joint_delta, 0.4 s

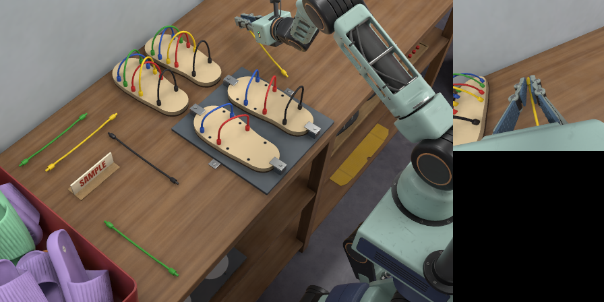R joints 7 61 -24 94 -20 -39 -149, 742 -285 74, 86 -24 -46, -26 -97 2, 10. Torso joints 353. Base. Camera -46 761 1191, 38 -46 -80, -77 -63 0

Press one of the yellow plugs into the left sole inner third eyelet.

R460315490646466542486490 B500500500
